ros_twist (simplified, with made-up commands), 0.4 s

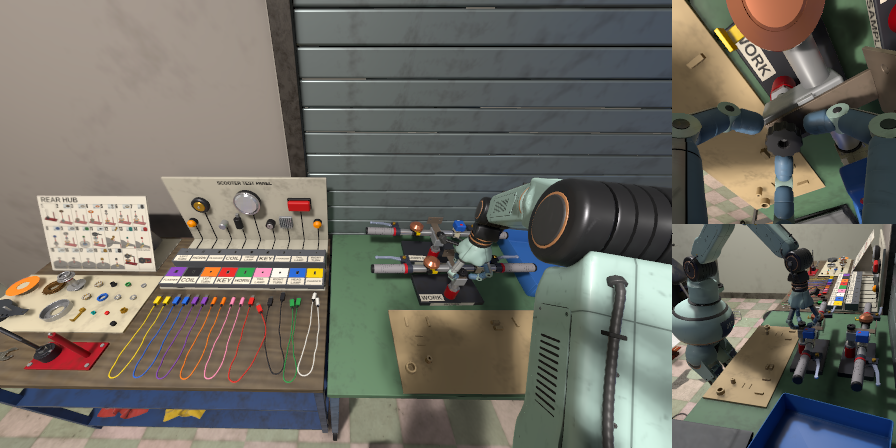R 507 -219 140, -1 0 -100, 45 -89 0, 40, tips 0 -28 132, 24 14 133, -24 14 132. Base. Camera 57 207 740, 77 -2 -64, -3 -100 0

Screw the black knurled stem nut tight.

twist: {linear: {x: 0.001, y: 0.000, z: -0.001}, angular: {x: 0.02, y: 0.00, z: 1.94}}
gripper: {position: 0.040}
thumb: {thumb_x: 0.000, thumb_y: 0.000, thumb_z: 0.000}
index: {index_x: 0.000, index_y: 0.000, index_z: 0.000}
middle: {middle_x: 0.000, middle_y: 0.000, middle_z: 0.000}
cmd_vel: {linear: {x: 0.000, y: 0.000}, angular: {z: 0.000}}
